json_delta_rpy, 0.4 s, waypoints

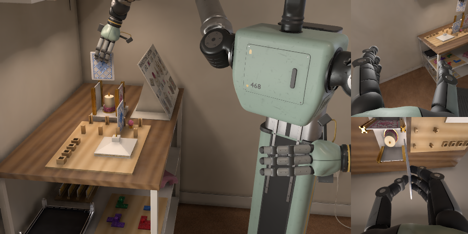R 112 -793 1119, 29 -23 -93, 79 60 10, 0, tips 0 -9 145, 23 8 147, 0 8 147, -23 8 146. L 441 144 1118, 34 -92 -17, -90 -27 -35, 126, tips 0 76 145, 23 -74 147, 0 -74 147, -23 -74 147. Base. Camera 1161 422 1536, -73 -56 -40, -62 79 2

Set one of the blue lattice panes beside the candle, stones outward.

{"right": {"position": {"x": -3.0, "y": 2.4, "z": -31.5}, "rotation": {"roll": 0.0, "pitch": 0.5, "yaw": -3.0}, "thumb": {"thumb_x": 0.0, "thumb_y": 13.0, "thumb_z": -6.0}, "index": {"index_x": 0.0, "index_y": -6.7, "index_z": -2.6}, "middle": {"middle_x": 0.0, "middle_y": -8.8, "middle_z": -3.9}, "ring": {"ring_x": 0.0, "ring_y": -5.2, "ring_z": -2.0}}, "left": {"position": {"x": -0.1, "y": -1.6, "z": 0.5}, "rotation": {"roll": 0.0, "pitch": -0.1, "yaw": 0.0}}}
